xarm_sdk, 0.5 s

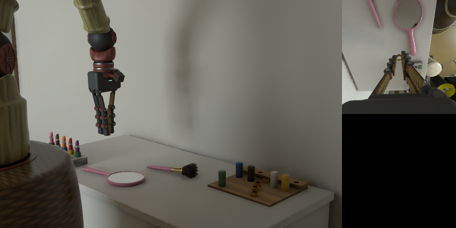R 539 320 127, 1 -2 -100, -100 0 -1, 15. Base. Camera -308 -874 477, 67 71 -21, 73 -69 -1
arm.set_servo_cartesian([538.9, 319.8, 127.2, -179.4, -1.0, -89.8])
arm.set_gripper_position(94)
base.move(0.0, 0.0, 0.0)

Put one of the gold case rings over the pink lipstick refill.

arm.set_servo_cartesian([506.1, 469.2, 127.0, -179.5, -0.2, -89.8])
arm.set_gripper_position(56)
base.move(-0.1, 0.1, 0.0)
